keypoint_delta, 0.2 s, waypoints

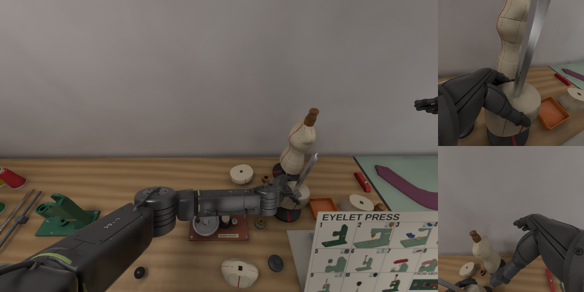R 534 279 368, -79 59 18, 22 0 98, 81, tips 13 -21 98, 17 98 100, 3 100 99, -11 101 96, -23 97 79. L 270 587 333, 73 68 -3, -3 -1 -100, 76, tips 16 7 104, 18 -81 106, 3 -83 105, -11 -84 102, -24 -79 90. Base. Camera 720, 0 72 69, 100 0 0

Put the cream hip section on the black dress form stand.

R500500500t499498498i500506495m500502499r500502499l500502498 L500501501500499494500500503t500500499i500498500m500498500r500498500l500498499 B500500500
